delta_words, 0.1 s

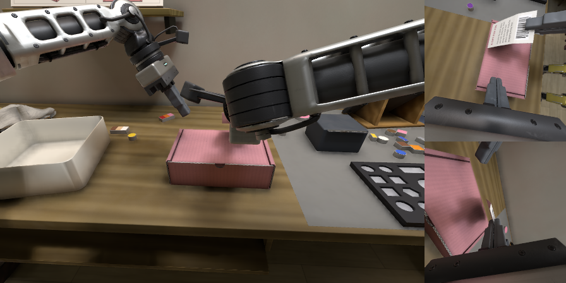R 59 167 378, 6 47 88, 3 -88 47, 0. L -68 184 434, 50 87 -3, -6 0 -100, 0. Base. Head 3 32. Camera 329, 0 53 85, 100 0 0

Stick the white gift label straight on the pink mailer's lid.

R left 36 near 8 tipaway 0 open 1 L right 0 open 5 B500500500 E499500
